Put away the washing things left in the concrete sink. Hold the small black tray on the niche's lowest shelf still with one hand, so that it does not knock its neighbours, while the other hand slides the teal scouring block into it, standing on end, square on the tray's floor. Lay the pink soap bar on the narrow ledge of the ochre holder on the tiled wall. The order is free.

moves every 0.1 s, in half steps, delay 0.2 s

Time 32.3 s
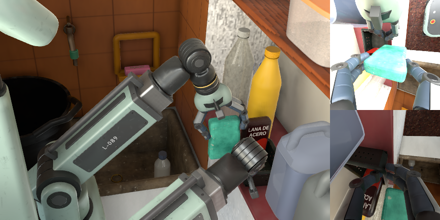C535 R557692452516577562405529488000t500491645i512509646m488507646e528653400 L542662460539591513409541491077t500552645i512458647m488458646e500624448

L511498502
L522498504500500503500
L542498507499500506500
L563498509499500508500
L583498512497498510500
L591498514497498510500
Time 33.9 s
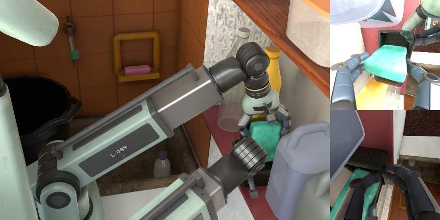C535 R557692452516577562405529488000t500491645i512509646m488507646e528653400 L570670464531595511406532489077t500552645i512458647m488458646e531624453

L500540500
L500524500i500502500m500502500
Lt500500501i500497501m500497501
Lt500505501i500489501m500489501
Lt500508500i500484500m500485500
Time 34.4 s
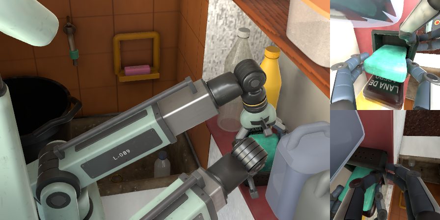C535 R557692452516577562405529488000t500491645i512509646m488507646e528653400 L570680464531594511406532489077t500552645i512457647m488457646e530633453

Lt500507499i500486499m500486499
Lt500505499i500492499m500492499
Lt500502500
hold
hold
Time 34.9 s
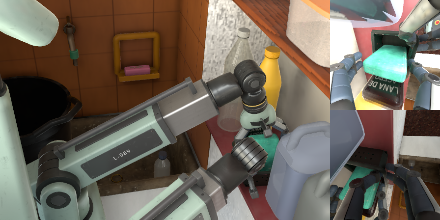C535 R557692452516577562405529488000t500491645i512509646m488507646e528653400 L570680464531595511406532489103t500561645i512441647m488441647e530633453

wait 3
Rt500506498i500494498m500497499 L500488500
Rt500502500i500498500m500499500 L500472500
Rt500499500i500501500m500501500 L500448500
Rt500497500i500503500m500503500 L497428500
Rt500494499i500506499m500506499 L488420504
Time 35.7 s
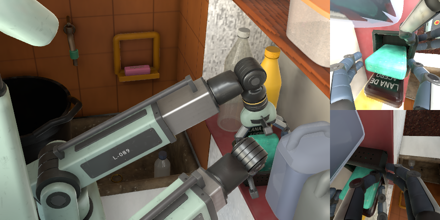C535 R557692452516577562405529488002t500490646i512510647m488508646e528653400 L570677464531595511406532489103t500561646i512441647m488441646e530632453

R499496498t500487499i500513500m500512500 L474424511
R499490496t500490499i500509500 L447440523
R499480491t500494500 L424454532
R498466487 L406464538
R493452483 L402470538
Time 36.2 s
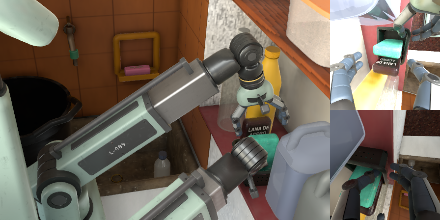C535 R557691452516577562405529488024t500479645i512520646m488519646e528653400 L565663467531594511406532489103t500561646i512441647m488441646e527620454

R482444488m500501500 L416478533
R468442496 L439484524
R451442508 L466490514
R440446519
R444456521
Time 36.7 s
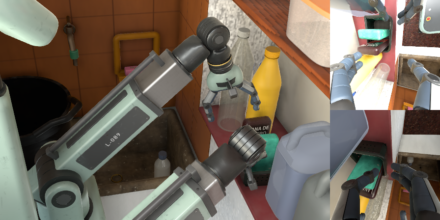C535 R553681450516577562405529488026t500478645i512521646m488521646e526646398 L547657474531594511406532489103t500561646i512441647m488441646e511616460

R456468517 L500498500
R474480509
hold
hold
hold
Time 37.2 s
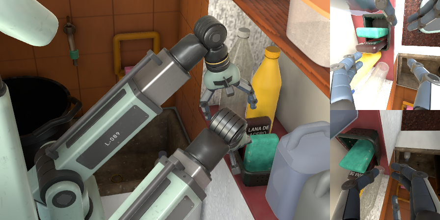C535 R544673453516577562405530489026t500478645i512521646m488521646e518639400 L546657474531595511406532489103t500561646i512441647m488441646e510616461

hold
hold
hold
hold
hold
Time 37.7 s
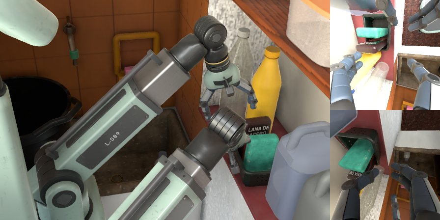C535 R543673453516577562405529488026t500478645i512521646m488521646e517639401 L546657474531594511406532489103t500561646i512441647m488441646e510616461

hold
hold
hold
hold
hold
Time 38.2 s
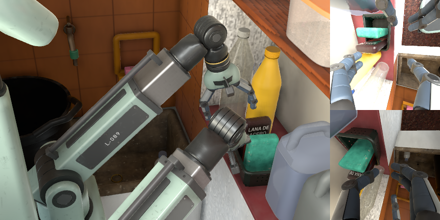C535 R543673453516577562405529488026t500478645i512521646m488521646e517639401 L546657474531594511406532489103t500561646i512441647m488441646e510616461

done
